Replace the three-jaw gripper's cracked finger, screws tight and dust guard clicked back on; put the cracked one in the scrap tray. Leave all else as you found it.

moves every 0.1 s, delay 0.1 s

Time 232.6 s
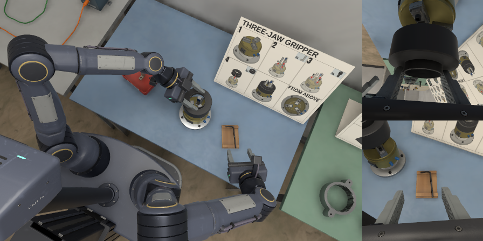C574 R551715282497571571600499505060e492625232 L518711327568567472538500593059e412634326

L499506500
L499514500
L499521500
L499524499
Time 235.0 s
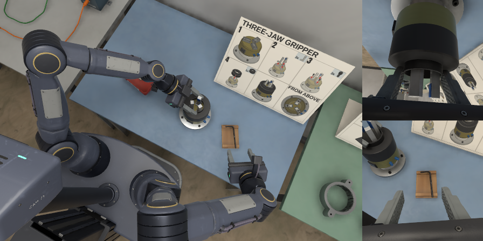C574 R551715282497571571600499505060e492625232 L518725327568567472538500593059e416639333

hold
hold
hold
hold
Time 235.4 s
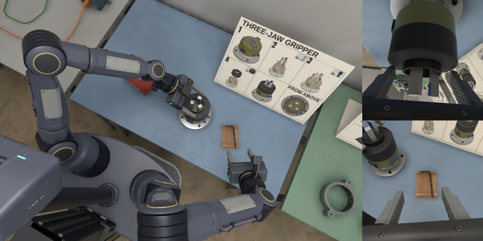C574 R551715282497571571600499505060e492625232 L518725327569567472538500593085e416639333

L497499499
L493492501
L489483504
L484475506
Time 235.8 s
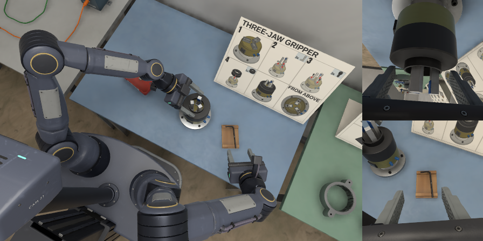C574 R551715282497571571600499505060e492625232 L517723328568567472538500593085e415638332

L480470507
L477465508
L475462509
L474459509
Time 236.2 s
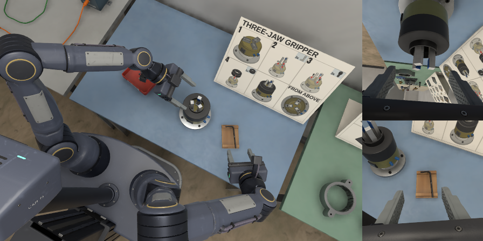C574 R551715282497571571600499505060e492625232 L507707332569567472538500593085e401631324

L474458510
L479467507
L486478505
L493490502
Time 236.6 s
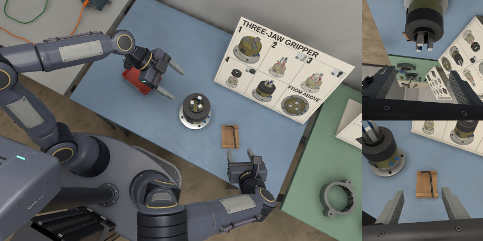C574 R551715282497571571600499505060e492625232 L498694335569567472538500593085e393629319

hold
L499499499
hold
hold
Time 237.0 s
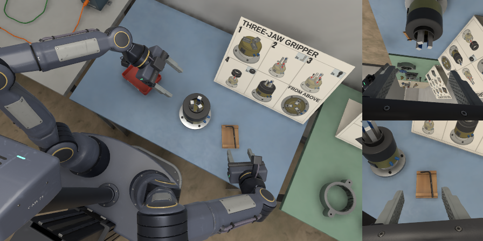C574 R551715282497571571600499505060e492625232 L497692336568567472538500593085e391629318

hold
hold
hold
hold
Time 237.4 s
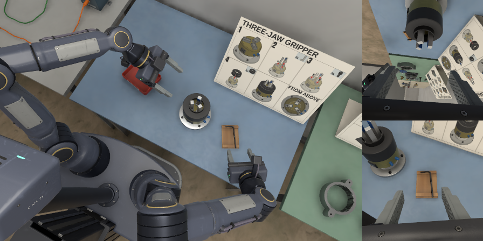C574 R551715282497571571600499505060e492625232 L498692336568567472538500593085e391629318

done
